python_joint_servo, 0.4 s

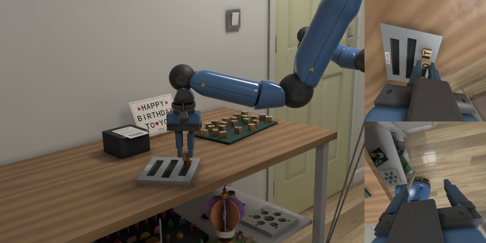R joints 9 21 89 0 -110 -9, 549 -291 98, 0 0 -100, 0 -100 0, 94. L joints 46 17 88 0 -105 -99, 397 546 61, 0 0 -100, -79 -61 0, 21. Torso joints 707. Base. Camera -536 1363 505, 73 -63 -27, -66 -75 -4
right.servo_j([0.160, 0.367, 1.557, 0.000, -1.925, -0.159])
right.gripper.move(0.094)
left.servo_j([0.808, 0.298, 1.542, 0.001, -1.841, -1.723])
left.gripper.move(0.021)
torso.move(0.707)
base.move(0.000, 0.000, 0.000)

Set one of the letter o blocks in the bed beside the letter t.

left.servo_j([0.805, 0.290, 1.494, 0.001, -1.785, -1.720])
left.gripper.move(0.000)
